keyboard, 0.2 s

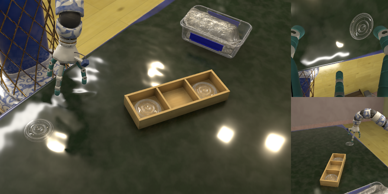R -221 974 962, -12 96 -27, -92 -21 -34, 132, tips 0 -75 148, 63 37 149, -63 37 149. Camera 1951, 6 73 68, 100 -8 0

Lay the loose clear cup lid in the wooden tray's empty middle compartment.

> a5 f10 s14 k2 e7 l1 thumb 0 3 0 index -2 -1 0 middle 2 -1 0
